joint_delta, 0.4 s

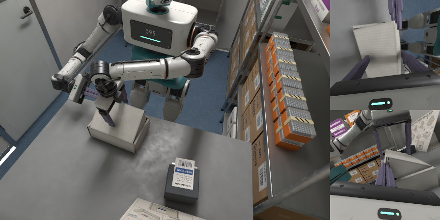R joints 17 38 -18 96 129 -73 -47, 423 -89 128, -1 100 0, 85 1 -53, 2. L joints 102 4 -98 63 115 -96 -31, 475 1 134, -22 0 -98, -98 -1 22, 111. Torso joints 336. Base. Camera 906 330 786, -62 -18 -77, -36 93 7

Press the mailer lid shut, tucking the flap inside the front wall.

R501500499500499500499498 L488507498517490515508500 B500500500
